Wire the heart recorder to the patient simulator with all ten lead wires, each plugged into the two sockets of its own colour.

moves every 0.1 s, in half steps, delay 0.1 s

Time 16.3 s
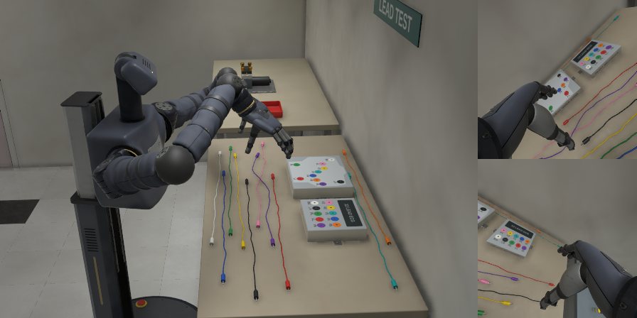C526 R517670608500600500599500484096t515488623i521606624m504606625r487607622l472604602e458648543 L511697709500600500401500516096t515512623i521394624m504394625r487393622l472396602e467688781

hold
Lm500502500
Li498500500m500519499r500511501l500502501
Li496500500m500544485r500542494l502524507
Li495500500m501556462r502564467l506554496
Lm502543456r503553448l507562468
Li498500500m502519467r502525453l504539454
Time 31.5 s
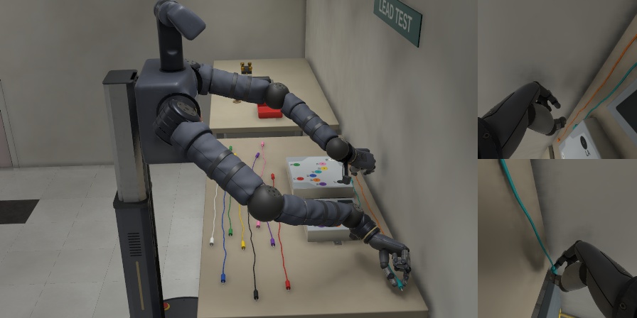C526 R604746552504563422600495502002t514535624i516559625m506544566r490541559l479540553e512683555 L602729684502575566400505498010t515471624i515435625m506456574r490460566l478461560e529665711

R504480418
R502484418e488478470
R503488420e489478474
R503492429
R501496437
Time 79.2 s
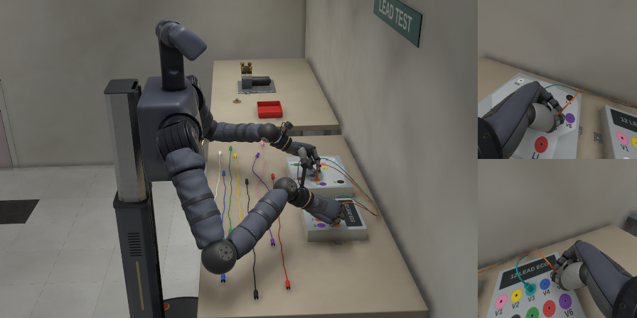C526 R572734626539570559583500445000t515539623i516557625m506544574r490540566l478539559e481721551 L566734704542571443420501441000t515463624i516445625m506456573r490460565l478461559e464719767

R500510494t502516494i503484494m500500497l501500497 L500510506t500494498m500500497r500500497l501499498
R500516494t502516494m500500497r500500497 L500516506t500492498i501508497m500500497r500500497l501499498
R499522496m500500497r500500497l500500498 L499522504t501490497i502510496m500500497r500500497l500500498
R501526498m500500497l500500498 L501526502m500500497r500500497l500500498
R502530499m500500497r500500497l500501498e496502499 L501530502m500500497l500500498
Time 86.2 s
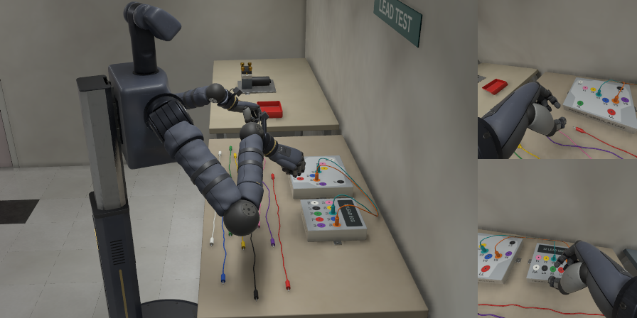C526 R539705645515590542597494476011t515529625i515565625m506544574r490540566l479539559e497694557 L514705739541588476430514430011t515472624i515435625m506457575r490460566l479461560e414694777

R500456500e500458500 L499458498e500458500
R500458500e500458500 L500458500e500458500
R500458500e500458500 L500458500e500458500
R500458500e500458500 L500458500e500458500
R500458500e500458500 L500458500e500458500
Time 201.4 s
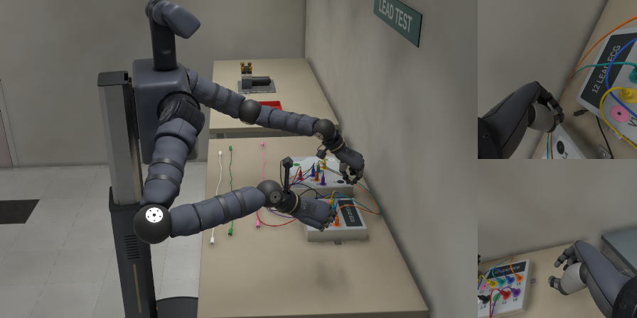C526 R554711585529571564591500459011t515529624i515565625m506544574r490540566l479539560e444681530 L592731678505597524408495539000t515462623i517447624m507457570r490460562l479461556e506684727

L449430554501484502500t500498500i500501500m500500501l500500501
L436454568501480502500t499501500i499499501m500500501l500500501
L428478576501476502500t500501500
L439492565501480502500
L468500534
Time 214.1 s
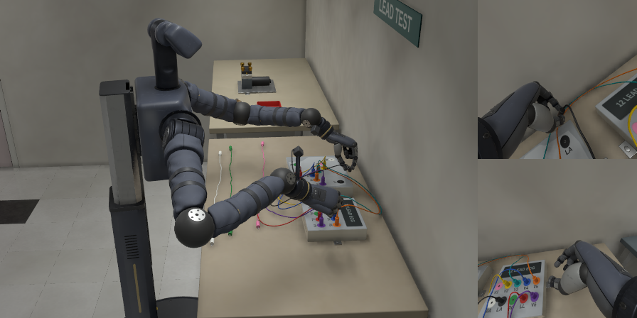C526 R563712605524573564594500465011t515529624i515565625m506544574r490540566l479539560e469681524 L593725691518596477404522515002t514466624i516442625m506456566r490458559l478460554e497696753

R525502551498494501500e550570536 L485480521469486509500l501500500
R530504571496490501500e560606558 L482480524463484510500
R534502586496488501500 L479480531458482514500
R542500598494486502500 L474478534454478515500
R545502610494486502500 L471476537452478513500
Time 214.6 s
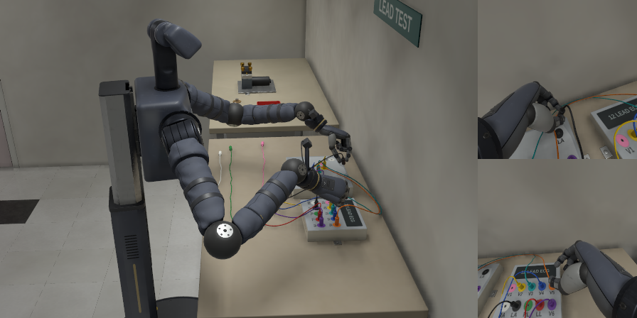C526 R571713622518575564596500472011t515529624i515565625m506544574r490540566l479539560e485697535 L588719696515585449401514494002t514466624i516442625m506456567r490458559l479460554e490700760

R545502610496488501500 L472480533458480512500
R540500599496490501500 L475486528467486509500
R534500576498492501500 L481492520479492506500
R523500554498496499500 L485494513490496503500
R511502526 L491496507496498501500
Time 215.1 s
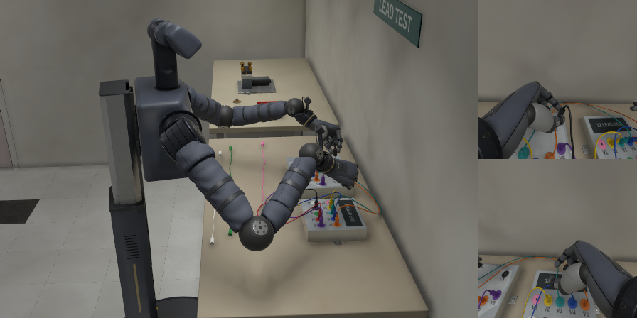C526 R581714647511578562598501483011t515529624i515565625m506544574r490540566l479539560e507709559 L581714703517567428402501478002t514466624i516442625m506456567r490458559l479460554e480704766

R502500508500500500500 Le497494505
L499500498
hold
hold
hold
R499498498
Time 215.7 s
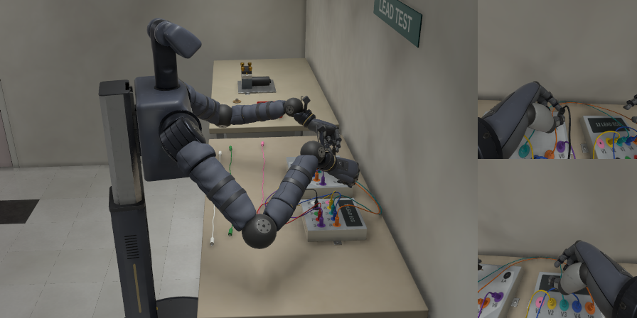C526 R582714649511578562598500483011t515529624i515565625m506544574r490540566l479539560e509709563 L581714704517567428403500477002t514466624i516442625m506456567r490458559l479460554e478704767

hold
hold
hold
L519510480499496502500
L535526461497492505500
L533558462495492505500t500495498i500506498
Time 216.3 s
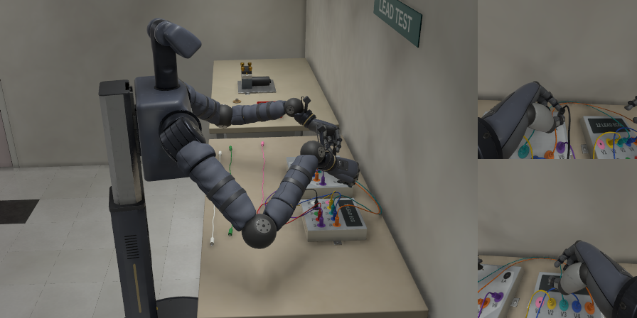C526 R582714649511578562598500483011t515529624i515565625m506544574r490540566l479539560e509709563 L582715702517567427403500476002t514466624i516442625m506456567r490458559l479460554e480704766

L521584478497494503500t500495499i500505499
L508584492499496502500i501506499
R499498502 L501562498i501505499
L500542500
L500528500
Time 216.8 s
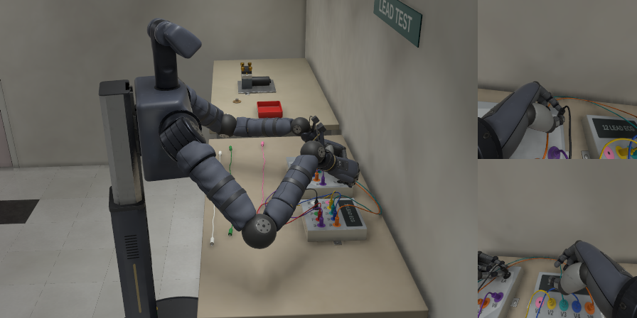C526 R582714649511578562598500483011t515529624i515565625m506544574r490540566l479539560e509709563 L587732697518565427404496472002t513466625i516443626m506456567r490458559l479460554e481711757

L501512510
L502502520
L503500526
L503498524t502493498i500505498
L503498524
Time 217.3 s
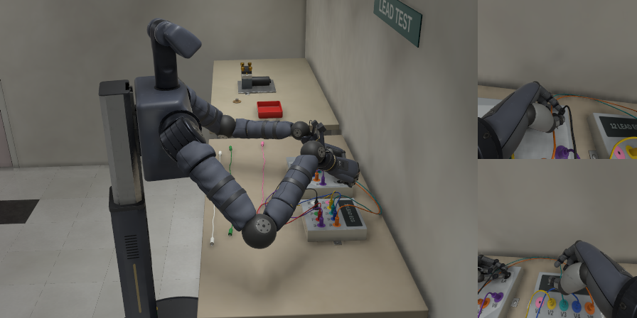C526 R582714649511578562598500483011t515529624i515565625m506544574r490540566l479539560e509709563 L588736700518565427404496472002t513466625i516443626m506456567r490458559l479460554e480712758

L503500520e499490513
L501500504
L498500486
L498500484
L498502492
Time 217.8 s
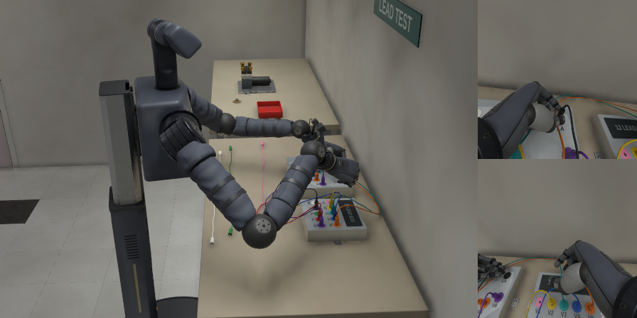C526 R582714649511578562598500483011t515529624i515565625m506544574r490540566l479539560e509709563 L588736702519566427404496472001t514465624i516442625m506456567r490458559l479460554e480710760

L498504501
L501506502
L501508502
L500508500
hold
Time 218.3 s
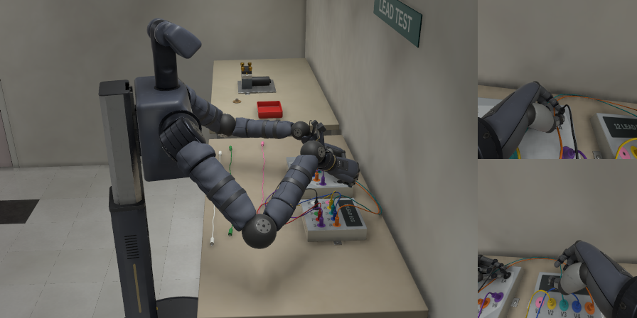C526 R582714649511578562598500483011t515529624i515565625m506544574r490540566l479539560e509709563 L588738701519566427404496472001t514465624i516442625m506456567r490458559l479460554e480711759

hold
Lt501493498i501507498
L500502500t501492498i501508498m500500499r500500499l500500499
Lt502489497i502511497m500500498r500499498l500499498
L498504501t503484495i503516495m500500497
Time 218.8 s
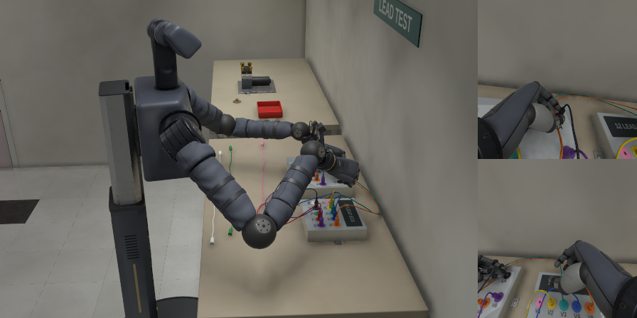C526 R582714649511578562598500483011t515529624i515565625m506544574r490540566l479539560e509709563 L588738701519566427404496472001t514465624i516443626m506456567r490458559l478460554e480711759

L498508501t503482494i503517493r500499498
L498510501t503481494i503518493m500499498l500499499
L498510501r500499498
L499512502l500500499
L499514502
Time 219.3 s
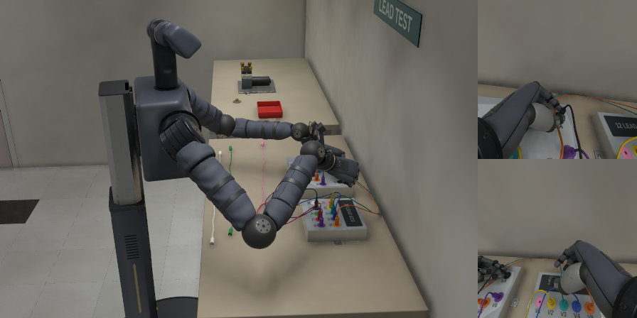C526 R582714649511578562598500483011t515529624i515565625m506544574r490540566l479539560e509709563 L588738701519566427404496472000t515465625i518444626m507455564r490457557l478458552e480711759

hold
hold
hold
L500512500
L500514500
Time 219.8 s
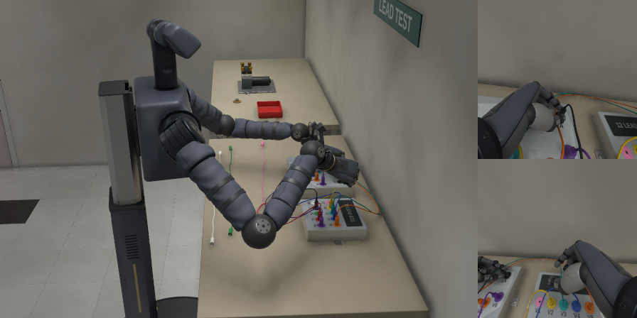C526 R582714649511578562598500483011t515529624i515565625m506544574r490540566l479539560e509709563 L588739702519566427404496472000t516464625i518443626m507455564r490457556l478458551e480711759

hold
L500516500
hold
hold
L499506502
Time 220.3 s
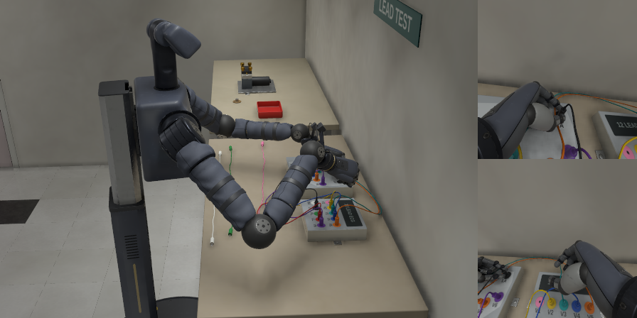C526 R582714649511578562598500483011t515529624i515565625m506544574r490540566l479539560e509709563 L588740702519566427404496472000t516464625i518443626m507455564r490457556l478458551e480712759

L500500500
L500496500
L499494498
hold
Lt502484495i500516494m500500499
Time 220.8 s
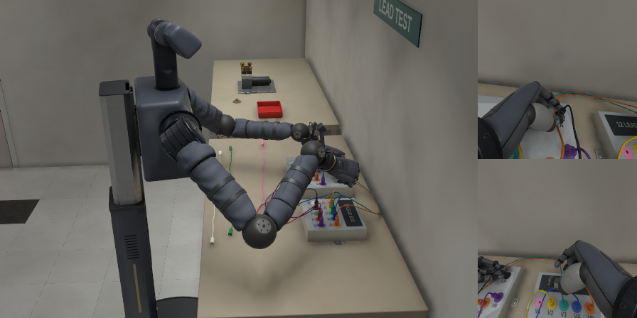C526 R582714649511578562598500483011t515529624i515565625m506544574r490540566l479539560e509709563 L588739702518566427404496472000t514464625i518443626m507455564r490457556l478458551e480711759

L502496499t502489497i500511496
Lt502491498i500510497
L500498500t503490497
Lm500500501
Lt502492497i501508497m500500502r500501502l501500501
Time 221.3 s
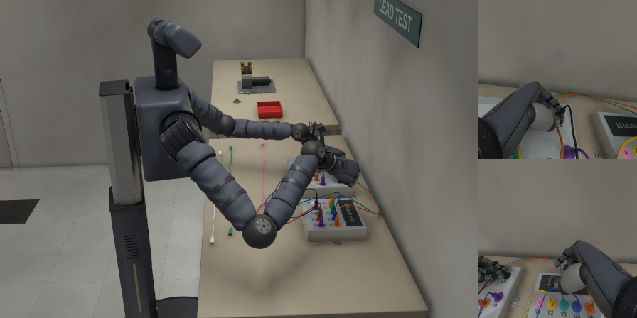C526 R582714649511578562598500483011t515529624i515565625m506544574r490540566l479539560e509709563 L588739701518566427404496472001t513465625i516443626m507455563r490457556l478458551e480711759

Lt502499499i500501499m500501503r500503504l501502503
Lt502504500i500496499m500501509r500501506l501502507
Lt502504500i499495499m500501505r500502508l500501504
Lt502504500i499495499l500501503
Li499497500m500500502l500500502
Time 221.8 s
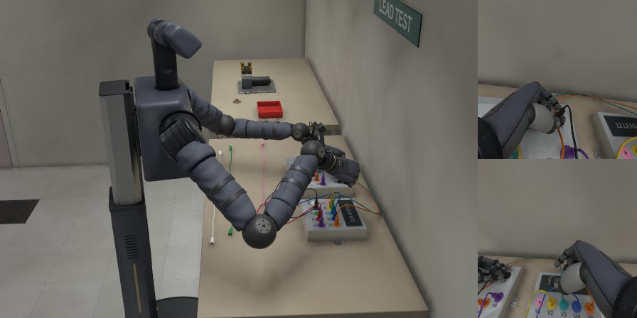C526 R582714649511578562598500483011t515529624i515565625m506544574r490540566l479539560e509709563 L588738701519566427404496472007t515469624i515438625m507456570r490460564l478460557e480711759

Lt500501500r500500502
hold
Lm499500502l501500501
L498498501
L499492498504500499500m500500502l500500501
L499484498508500498500
L499480496510500497500m500500501
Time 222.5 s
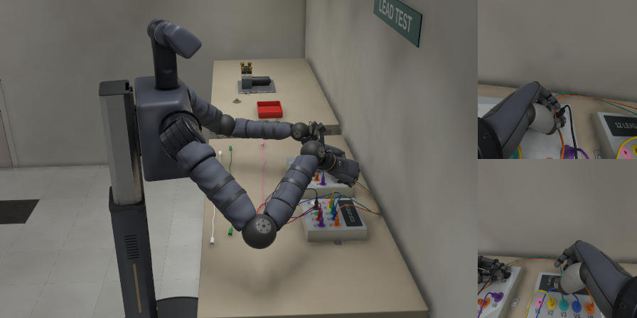C526 R582714649511578562598500483011t515529624i515565625m506544574r490540566l479539560e509709563 L588738701519566428404496472008t515470624i515436625m506456573r490460566l479461559e480711759

L499480496510500497500
L499486496508500498500
hold
hold
hold
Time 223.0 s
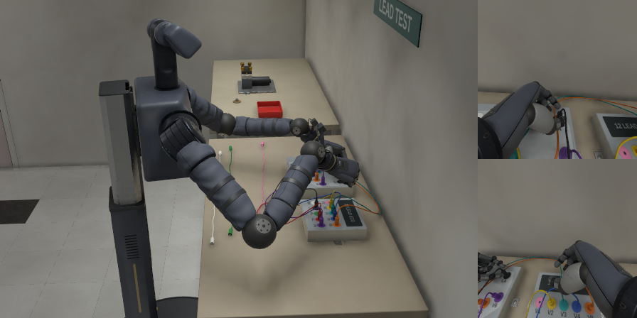C526 R582714649511578562598500483011t515529624i515565625m506544574r490540566l479539560e509709563 L588734701520571432404500472008t515470624i515437625m506456574r490460566l478461559e481710759

hold
hold
L499500498
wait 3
Lt500495500i501504500
L499500498
Lt500495500i501505500
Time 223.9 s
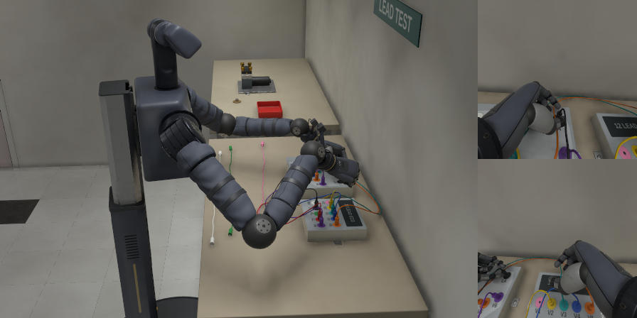C526 R582714649511578562598500483011t515529624i515565625m506544574r490540566l479539560e509709563 L588734701520571432404500472005t515468625i516438625m506456574r490460566l478461559e481710759

Lt500498500i500503500
Lt500495499i500505499r500500499
Lt500498500i500502500
L500502500t500494498i501505498
L500504500t501489496i502511496m500500497r500500497l501500498
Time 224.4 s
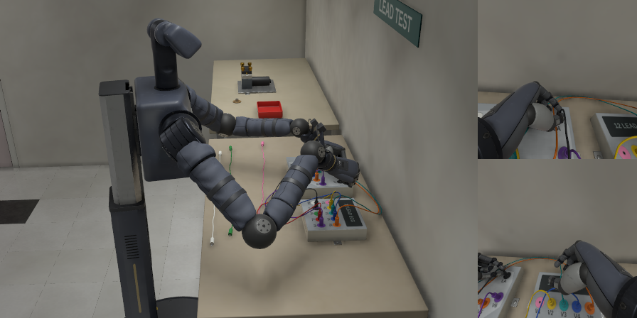C526 R582714649511578562598500483011t515529624i515565625m506544574r490540566l479539560e509709563 L588734700520571432404500472000t515463624i516443625m506456574r490460566l478461559e481710759

L499506502
L499508502t501489496m500500497r500500497l501499497
L499514504t501488496i502511496m500500497r500500497
L499520504t501486495i502513495m500500497r500500497l500500498
L499526502t500485494i502515494m500500497r500500497l500500498
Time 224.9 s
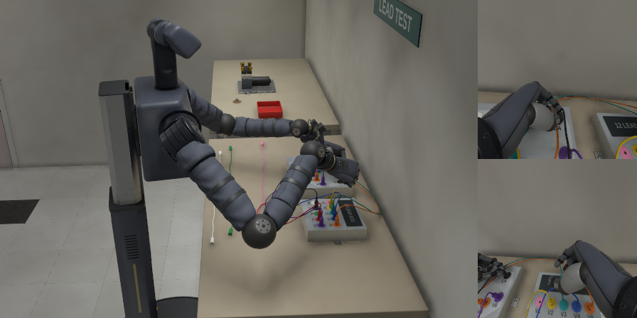C526 R582714649511578562598500483011t515529624i515565625m506544574r490540566l479539560e509709563 L588735701521570432404501472000t517461624i517445625m506456570r490460562l479460556e481711759

L499530502t500484494i502516494m500500497r500500497l500500498
L499534502m500500497l500499498
L499536502m500500497r500499497l500499498
hold
Lt498486494i501514494m500500497l500499498
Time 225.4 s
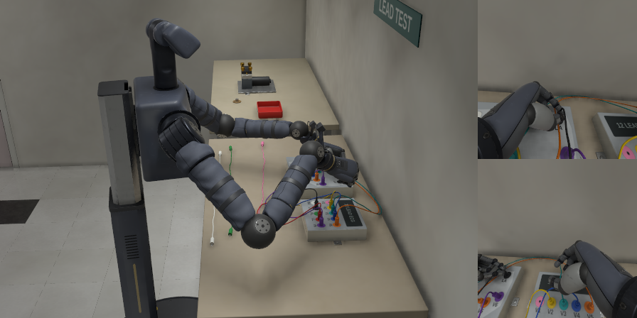C526 R581714649511578562598500483011t515529624i515565625m506544574r490540566l479539560e509709563 L588737701521570432404502472000t518461624i517445625m506456566r490460558l478459553e480711759

Lt498487495i501512495m500499498r499499499
Lt498488496i501511496m500499498
L497524503t499488496i502510496
L498510501t498493498i501505498m500500502r500500502l501501501
L500494500t497503500i499497500m500503505r500501504l501503503
L502490499t497509501i498491501m500501509r500501508l501502507
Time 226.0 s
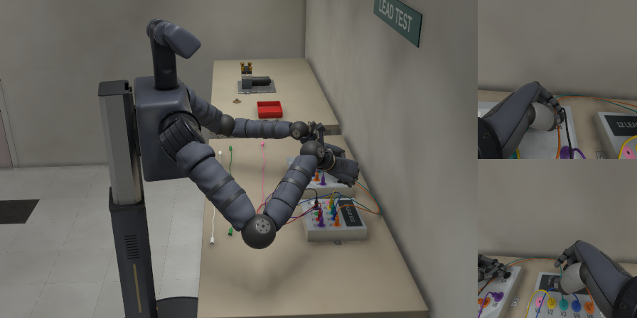C526 R582714649511578562598500483011t515529624i515565625m506544574r490540566l479539560e509709563 L588737701521570432404501472000t518461624i517445625m506455564r490459557l478459552e480711759

R498500501 L501488502t498510501i498491501m500501505r500501506
R486498502487500499500 L491474519t499508500m500500503r500500504l500500504
R472496504473498501500 L483460542504502501500t500503500i500497500m500500502r500500502l500500502
R463492508463496502500 L475450567518502503500r500500502e486456554
R457492510455496502500 L467448584534504503500m500500502
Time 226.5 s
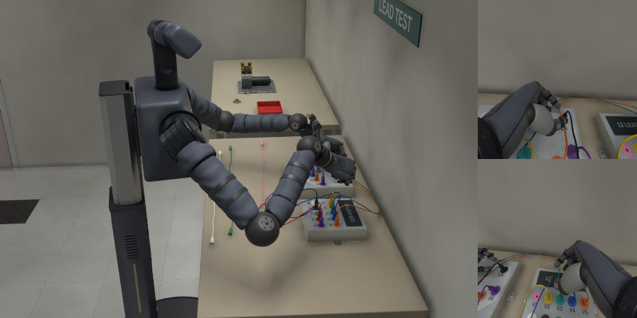C526 R578714649510585552599499484011t515529624i515565625m506544574r490540566l479539560e511708564 L585730707519573434404501472010t515471624i515436626m506457572r490460565l478461559e479709762

R455490510451496501500 L460450596545506504500m500500502
R453490509451496501500 L458456601550506507500
R453492509451496503500 L456462604552506508500
R455492509453498503500e542468553 L456468604552506508500
R458494507457498504500e541460544 L458474597548506507500
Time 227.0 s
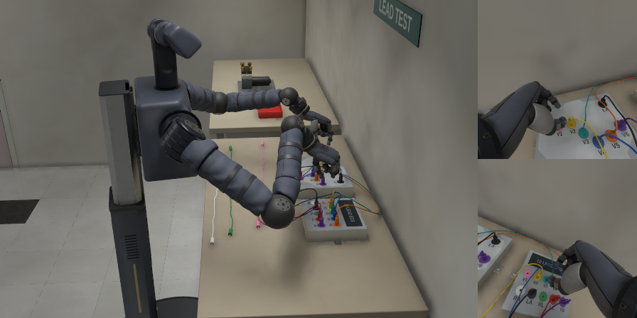C526 R566712650507599510599494489011t515529624i515565625m506544574r490540566l479539560e522701575 L575719735513595471403507478010t515471624i515435625m506457574r490460566l479461559e474694778

R461496509461496503500e549420528 L463480589543506507500
R459498509463496502500e559364519 L463484589545506504500
R457498508461498503500e557334534 L459484599547506505500
R454502505459498503500e542344553 L453490607550506507500
R452504505457498504500e525362574 L453492609550506507500e473480514
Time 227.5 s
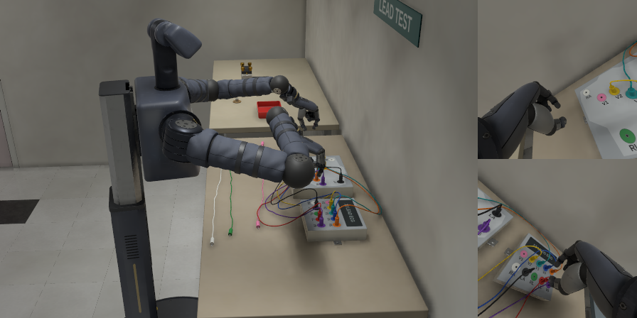C526 R554711651506596474600492494011t515529624i515565625m506544574r490540566l479539560e536674584 L564714763508599513401510487010t515471624i515435625m506457574r490460566l479461559e465683787

R452506507458498506500e512384588 L453496609550504507500e449470525
R454508507460498505500e499408600 L453502607549506505500
R454510505461498503500e491428600 L453504609549506505500
R452514505461498503500e483446604 L453512607549506505500
R454522507461498503500e479466603 L456520604547504505500
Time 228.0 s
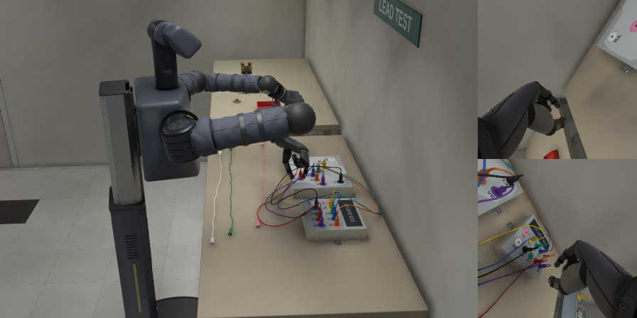C526 R542713651504580440600493498011t515529624i515565625m506544574r490540566l479539560e538646607 L551713794505583555400508497010t515471624i515435625m506457574r490460566l479461559e450675793

R458526506465498501500e477486596 L461526592543504505500
R468530503473498501500e481504574 L470530573533504505500
R480534502484498502500e488514547 L479534550519502503500
R487530499 L489528526511500501500
R496516499 L496512509
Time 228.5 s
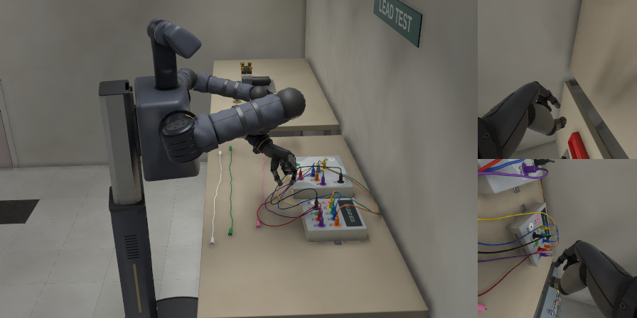C526 R533720652504563422600495501011t515529624i515565625m506544574r490540566l479539560e534643629 L543721815505563577400505502010t515471624i515435625m506457574r490460566l479461559e440673795

R500504500500500500500 L500502500500500500500
L499500498
hold
B496500500
B484500500
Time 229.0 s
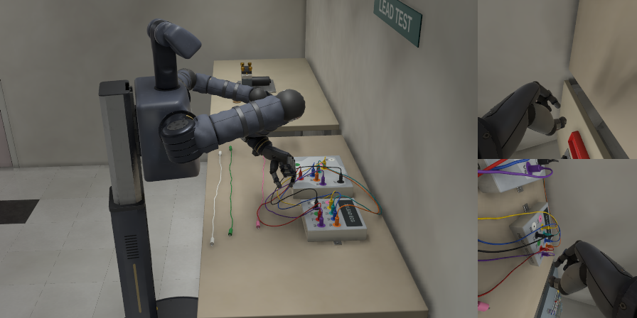C526 R533721652504563422600495501010t515529624i515565625m506544574r490540566l479539560e533644630 L543721815505563578400505502010t515471624i515435625m506457574r490460566l479461559e440674795

B468500501
B455500505
B449499507
B450499506
B458499505
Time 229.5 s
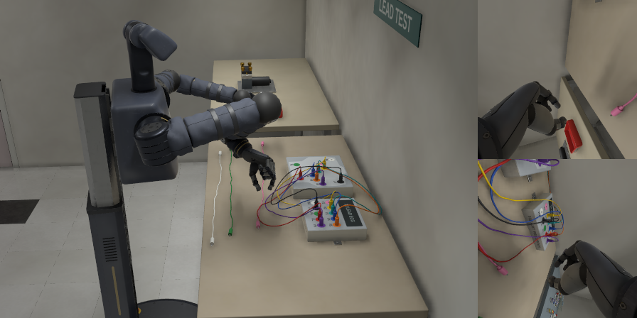C526 R512721647504563422600495501011t515529624i515565625m506544574r490540566l479539560e516644626 L523721811505563578400505502010t515471624i515435625m506457574r490460566l479461559e424674791

B472499503
R508504500
hold
hold
hold
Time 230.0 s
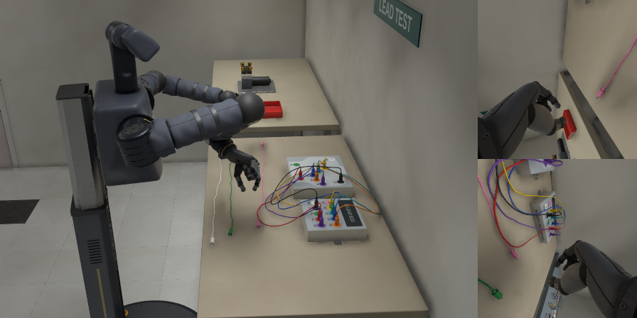C526 R504721647505563422600495502011t515529624i515565625m506544574r490540566l479539560e504644625 L513722810504563578400505501010t515471624i515435625m506457574r490460566l479461559e410674789

hold
hold
hold
hold
hold
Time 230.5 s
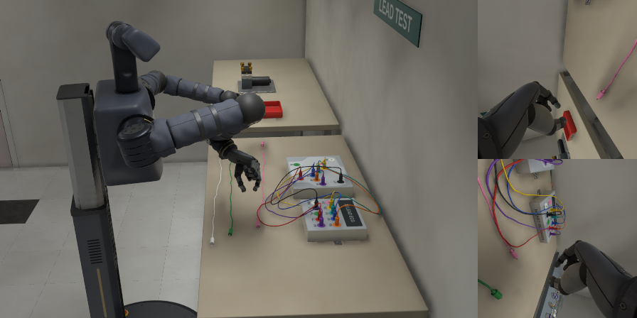C526 R503721646504563422600495502011t515529624i515565625m506544574r490540566l479539560e504644625 L513721810504563578400505502010t515471624i515435625m506457574r490460566l479461559e410674789

hold
R518522499e508526492 L518520499 B500500500
R535548499e514554484 L535546499
R535576499e513578486 L535576499
R522592498e506588492 L522590498e516528491
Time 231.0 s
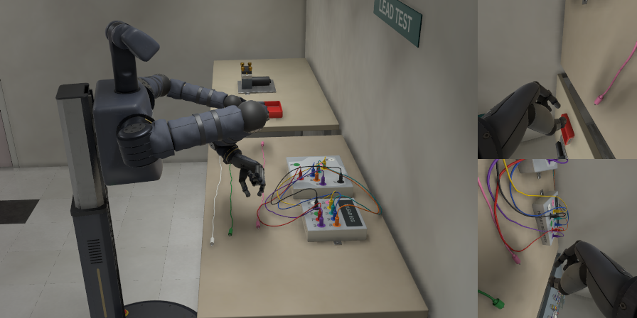C526 R508728646504563422600495501010t515529624i515565625m506544574r490540566l479539560e506650623 L518728810504563578400505502010t515471624i515435625m506457574r490460566l479461559e414677788

R508582500e501580496 L506582498e519538486
R500562500e497562497 L500558500e511532489
R498534499 L498534499
hold
R500500500
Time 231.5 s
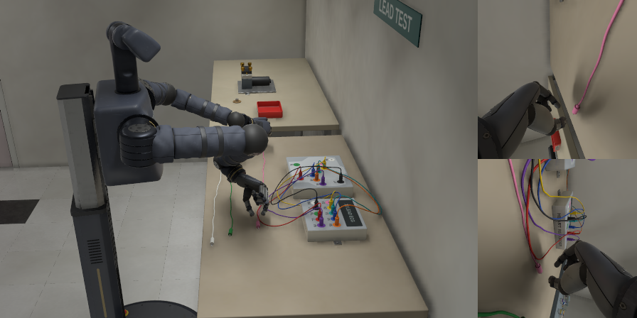C526 R510744646504563422600495501010t515529624i515565625m506544574r490540566l479539560e506668622 L520744809504563578400505502010t515471624i515435625m506457574r490460566l479461559e419685785

hold
hold
hold
L501498502
hold
hold
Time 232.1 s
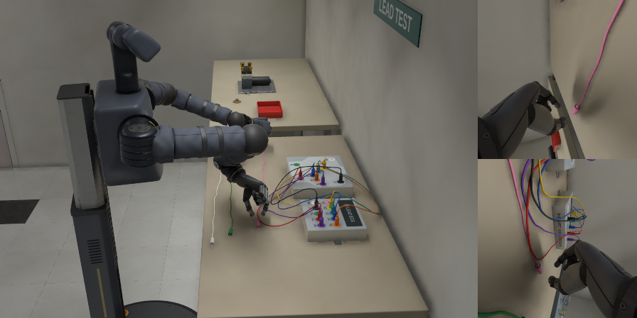C526 R510744646504563422600495502010t515529624i515565625m506544574r490540566l479539560e506668622 L520744810505563578400505502010t515471624i515435625m506457574r490460566l479461559e419685785

hold
R500518500500498500500e499518496 L499518502500504500500
R498534499e496536495 L499534504500508500500
R498538499500498500500e495538497 L501538504
R500532500e495532497 L501532502
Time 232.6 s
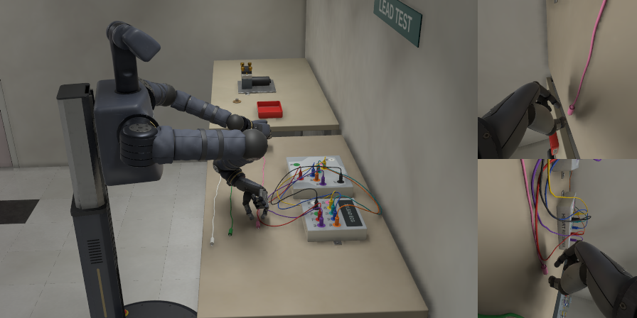C526 R509749646505563422600495503010t515529624i515565625m506544574r490540566l479539560e505673621 L520749811507563577400505505010t515471624i515435625m506457574r490460566l479461559e419687785

R500528500e495528497 L499528498
R499522498e496522495 L499520498
L499512498
R500504500
R500502500
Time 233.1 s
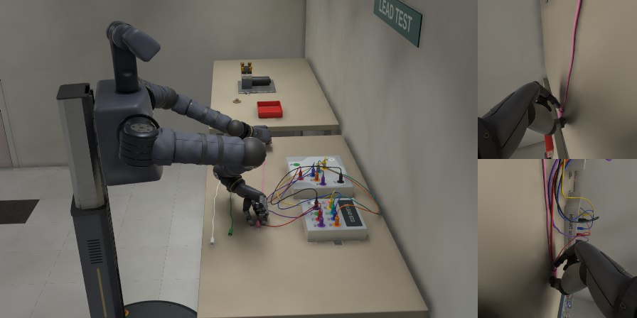C526 R509754646505563422600495503010t513529624i515565625m506544574r490540566l479539560e504678621 L520754810507563578400505505010t514471624i515435625m506457574r490460566l479461559e420689784

Rt503500500
Rt503503500i500497500 Lt502496500i500504500
Rt502504500i500496500 Lt501495500i500505500
Li500505500
Rt502504500i500496500 Lt501495500i500506500
Rt502504500i500496500 Lt502497499i501503499
Rt502504500i501495500 Lt502493498i501507498m500500498r500500498l500500499
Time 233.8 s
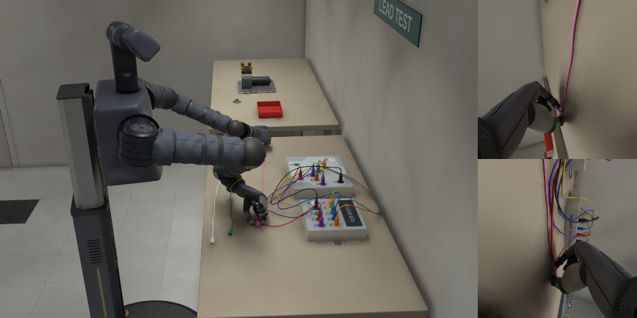C526 R509754646505563422600495503006t513532624i515562625m506544574r490540566l479539560e504678621 L520754810507563578400505505003t513467624i515440626m506457574r490460566l479461559e420689784

Rt502504500 Lt503490497i502510496m500500497r500500497l501500497
Rt502504499i501495498l500500499 Lt502492498i501508498
Rt502508498i501491497m500500497r500501498l500500498 Lt502494498i501506498m500500497r500500497
Rt503510497i502488496r500500497l500500497 Lt502493498i501507498m500500497r500500497l501500498
Rt503511497m500500497r500500497 Lt502491497i501508497m500500497l500500498
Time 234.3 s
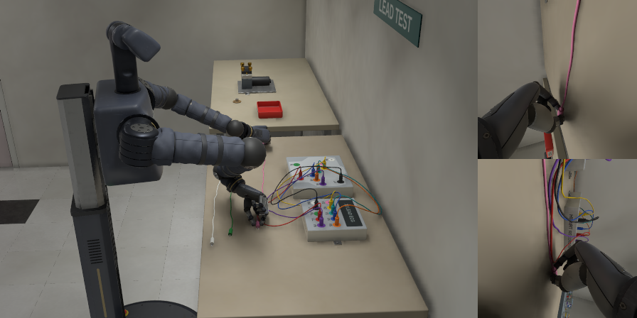C526 R509754646506563422600495503002t513534624i516559625m506544574r490540565l479539559e504678621 L520754810507563578400505505001t514465624i516442625m507457571r490460563l479461557e420689784

Rm500500497r500500497l501500497 Lt502492498i501507498m500500497r500500497l500500498
Rm500500497r500500497 Li502508497m500500497l500500498
Rm500500497r500500497l501501498 Li501507498m500500497r500499497l500499498
R500498500m500500497r500500497l500500498 L502498499t502492498i502509497m500500497l500499498
R503482503 L504482491t501491497i501510497m500500497r500499498l500499498
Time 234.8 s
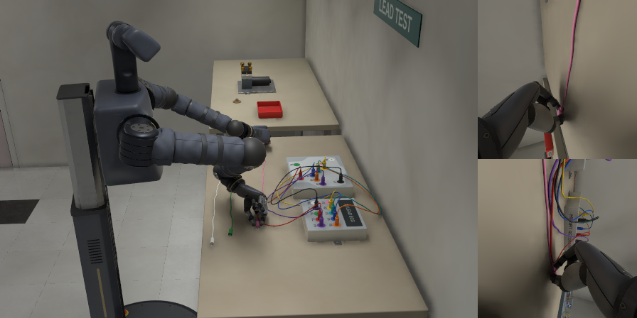C526 R509754646506563422600495503001t514535624i516558625m507544568r490540560l479540555e504678621 L520754810507563578400505505001t514465624i516442625m507456566r490460558l479460553e420689784

R508462508506500500500t502509497i502491497m500500497r500501497l500500498e508462500 L507460479496500499500i501508497m500499498r500499498
R518444512523502500500t501506498i501495498m500500497l500501498 L515440463479498498500t501495499i500505499l500499499
R530432512541504499500t500505499i500496499r499502499l500501499 L521430450460494497500t501496499i501504499m500500501r500499500l500500501
R541430512553504498500t501505499i500495499m500501500r499501501 L530428438445494497500m500500502r500499502
R547434512560504498500m500500502l500500501 L535434426439494496500
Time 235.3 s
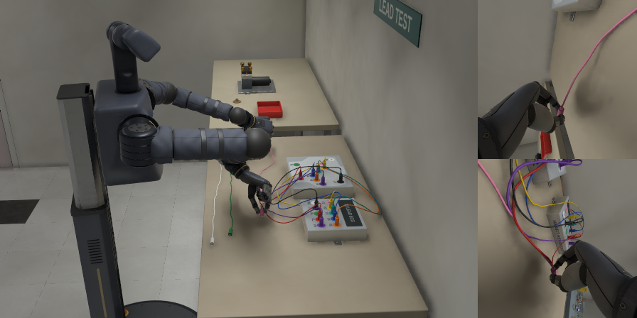C526 R516740650505581442600493499002t514535624i516558626m507544564r490541558l479541552e509665609 L524740799506581559400508501002t514465624i516441626m507456565r490458557l478459552e420683786

R549440511563506497500e510458395 L539440423436494495500m500500502l501500501
R551444511563506497500t501506498i501494498r500500501l500500501e501468392 L539444423436492495500l501500501e514492498
R553450510563504497500e493482392 L539448423436492495500e532490495
R555454512564504499500e485496394 L541454418435492497500r500501501e535494492
R557458511564504499500t501507498i501493498e480508400 L543458415435492497500e536506488
